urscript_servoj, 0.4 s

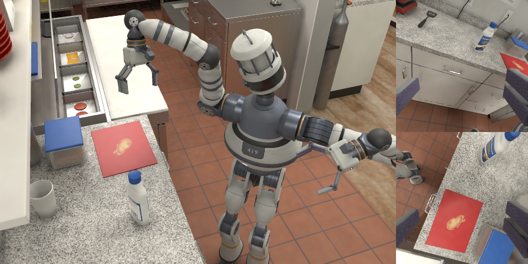R joints 165 -11 -79 72 -136 114 -130, 272 -374 1253, 26 14 -95, 91 -36 20, 120. L joints 147 94 84 124 129 65 12, 310 240 1150, 55 -71 -44, -61 -70 37, 120. Torso joints 443. Camera 1173 304 1981, -69 -34 -64, -45 89 0
servoj([2.8875, -0.1934, -1.3868, 1.2529, -2.3681, 1.9880, -2.2767]) # right
rq_move(0) # right
servoj([2.5648, 1.6475, 1.4690, 2.1677, 2.2534, 1.1288, 0.2108]) # left
rq_move(0) # left
set_torso([0.443])

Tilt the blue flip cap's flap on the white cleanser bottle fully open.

servoj([2.7894, -0.1221, -1.2777, 1.2359, -2.2023, 1.9588, -2.1585]) # right
servoj([2.5829, 1.4014, 1.4674, 2.2488, 2.0835, 1.0068, 0.4636]) # left
rq_move(51) # left
